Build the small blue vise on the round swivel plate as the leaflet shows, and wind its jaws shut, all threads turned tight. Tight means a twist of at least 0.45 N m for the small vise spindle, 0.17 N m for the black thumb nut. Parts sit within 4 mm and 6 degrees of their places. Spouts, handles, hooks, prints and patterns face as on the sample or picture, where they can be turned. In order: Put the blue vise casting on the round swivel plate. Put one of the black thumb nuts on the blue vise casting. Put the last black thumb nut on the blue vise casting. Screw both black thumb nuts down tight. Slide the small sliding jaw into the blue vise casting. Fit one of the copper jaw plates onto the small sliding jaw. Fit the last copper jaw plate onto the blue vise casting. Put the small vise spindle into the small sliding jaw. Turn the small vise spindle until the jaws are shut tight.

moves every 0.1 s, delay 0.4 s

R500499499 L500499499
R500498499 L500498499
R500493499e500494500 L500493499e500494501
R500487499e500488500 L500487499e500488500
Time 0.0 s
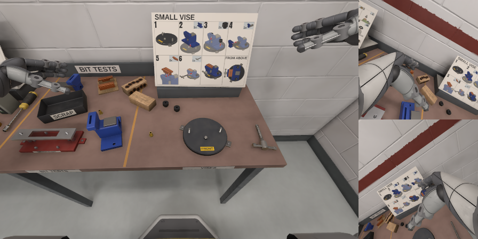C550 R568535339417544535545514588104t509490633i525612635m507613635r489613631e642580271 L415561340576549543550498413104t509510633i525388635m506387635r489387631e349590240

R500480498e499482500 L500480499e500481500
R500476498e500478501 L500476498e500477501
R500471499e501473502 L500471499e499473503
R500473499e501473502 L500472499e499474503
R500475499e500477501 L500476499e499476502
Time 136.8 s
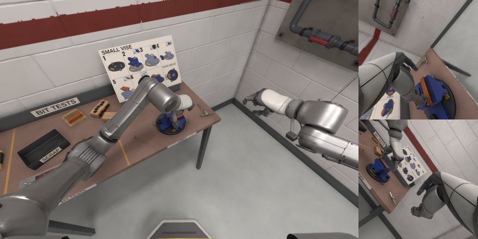C550 R571610357487583554432453557023t514523634i517579635m507547580r489543571e648576247 L502631369485595527416502445056t511498634i516400635m507453580r489456571e421617304

L500504500499500499500
L499507499
L499508499
L499509499
L499512499t500499500
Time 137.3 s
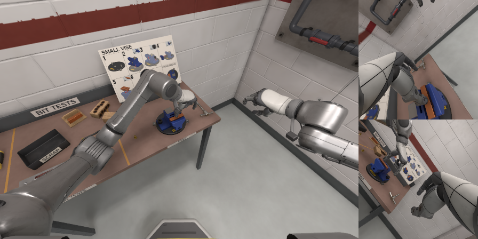C550 R571610356487583554432453557023t514523634i517579635m507547580r489543571e648576247 L506632371493599513416501445056t511498634i516400635m507453580r489456571e425616305

L498512499
L497512499t501497500
L497510498
L497506498501499497500t501496501
L498498499
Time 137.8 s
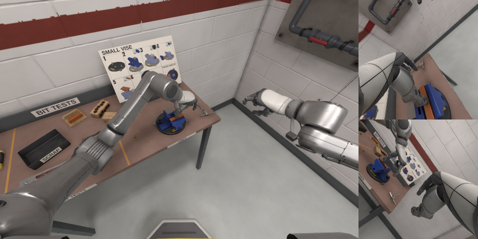C550 R571610357487583554432453556023t514523634i517579635m507547580r489543571e648576247 L506633372492599512416500446058t510501633i516400635m507453580r489456571e425616307

L498489498
L499479498t500497501
L500473497t500501500
L500476497
L500484498
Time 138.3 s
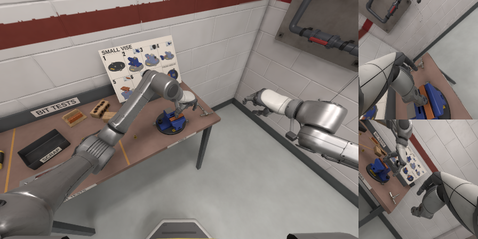C550 R571610357487583554432453557023t514523634i517579635m507547580r489543571e648576247 L506633371491599511416498445056t511498634i516400635m507453580r489456571e426616306

L499492499
L499496499
hold
hold
L495500499t500502500i500498500
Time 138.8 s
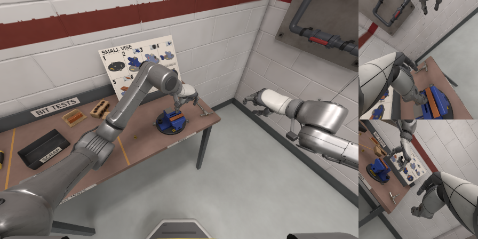C550 R571610357487583554432453557023t514523634i517579635m507547580r489543571e648576247 L506623371493599512417501445055t511498634i516400635m507453580r489456571e426613309

L490501500501499501500t499506500i500495500
L480503501t499507500i500494500
L470504501502498502500
L459506502502497503500
L452507502503496503500
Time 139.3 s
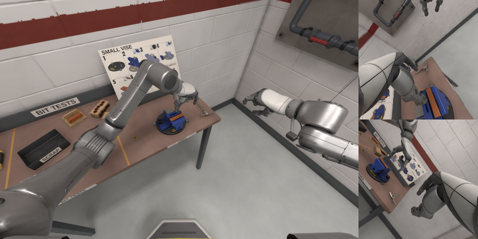C550 R571610356487583554432453556023t514523634i517579635m507547580r489543571e648576247 L505623370493599513417501445057t510499634i516398635m507453580r489456571e424613309

L448508503503496503500
L446509503503496504500
L445509503503496504500
L445509503503496504500
L444509504503496504500
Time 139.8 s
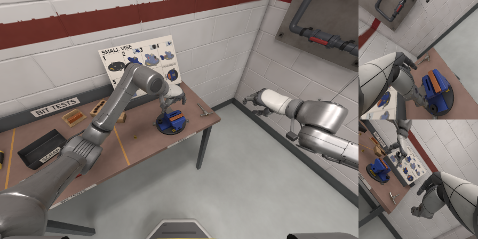C550 R571610356487583554432453556023t514523634i517579635m507547580r489543571e649576246 L487626372488598516419500441066t509505634i516393635m507453580r489456571e410615302

L444509503503496504500e466497479
L445509503503497503500
L445509503504497503500
L445509504504496504500
L445509503504496504500
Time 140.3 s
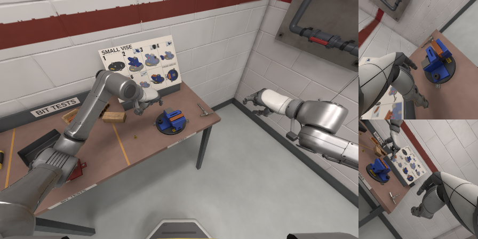C550 R571610357487583554432453556023t514523634i517579635m507547580r489543571e649576247 L461630374481596520423499436066t509505634i516393635m507453580r489456571e396616294

L445509503504496503500
L444510503504496503500
L445509503504496504500
L445509503504496504500e481493481
L446509504504496504500e483492482
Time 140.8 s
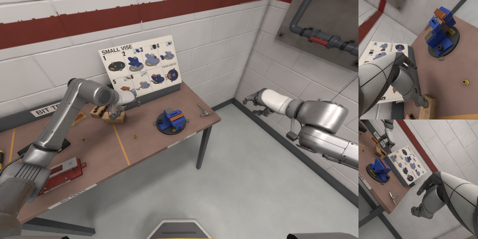C550 R571610357487583554432453556023t514523634i517579635m507547580r489543571e649576247 L433635377474593525428498431066t509505634i516393635m507453580r489456571e381614282

L445509503504496503500
L445509503504497503500
L445509503505497503500
L445509503505496504500
L446509503505496504500
